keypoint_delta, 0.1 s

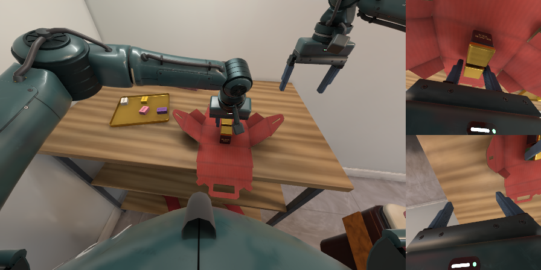R 294 216 405, 1 100 0, -99 1 13, 98. L 81 338 379, 5 94 35, -99 1 12, 46. Base. Head -1 46. Camera 1178, 0 72 69, 100 0 0

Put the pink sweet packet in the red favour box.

R500500500 L499484500501500500501499500 B500500500
